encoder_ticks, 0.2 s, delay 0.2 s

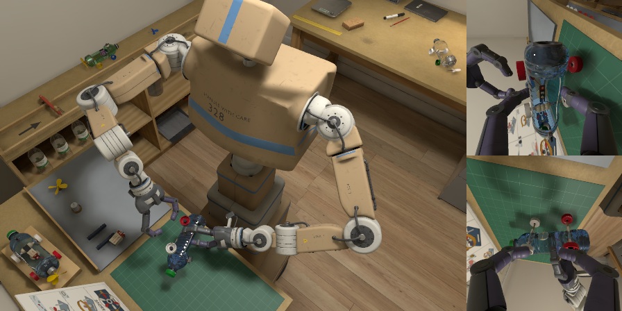R joints 83 17 -77 89 -71 -3 -21, 430 -17 122, 9 49 -87, -100 3 -9, 42, tips 0 -30 130, 0 29 131. L joints 50 45 -90 107 2 -2 52, 406 38 72, 40 -87 -30, -11 28 -95, 45, tips 0 33 146, 0 -28 146. Torso joints 537. Base. Camera 710 410 1087, -50 -34 -79, -56 83 0
2991,2246,1176,3059,1236,2016,1808,42,0,-30,130,0,29,131,2613,2561,1024,3270,2074,2021,2641,45,0,33,146,0,-28,146,537,0,0,2048

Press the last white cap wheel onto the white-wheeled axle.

2991,2182,1185,3009,1230,2009,1903,42,0,-30,130,0,30,131,2613,2560,1025,3270,2073,2020,2641,30,0,16,142,0,-5,139,537,0,0,2048
